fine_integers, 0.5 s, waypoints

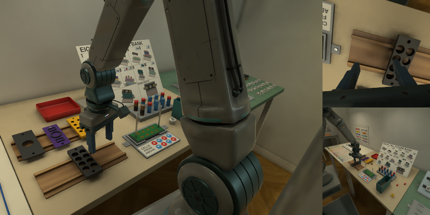R 420 72 865, 0 -1 -100, -46 89 -1, 65. Camera -66 250 1282, 68 -55 -48, -58 -81 12
42038,7182,86456,7475,-30504,97,6488

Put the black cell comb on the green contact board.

41007,12516,86674,2314,-31320,-65,6488
